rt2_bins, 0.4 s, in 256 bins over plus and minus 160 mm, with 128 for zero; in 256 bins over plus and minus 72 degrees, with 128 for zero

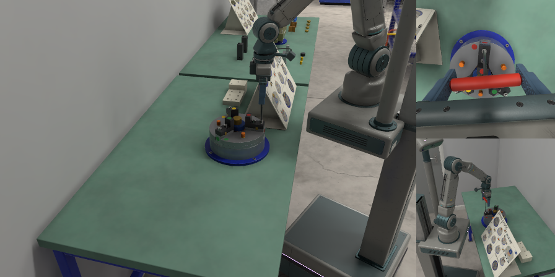R 284 355 1080, 1 1 -100, -56 83 0, 95. Base. Camera -357 1366 1679, 56 -62 -55, -76 -65 -4

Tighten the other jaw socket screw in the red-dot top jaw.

0 128 127 127 128 128 103 57 128 128 128
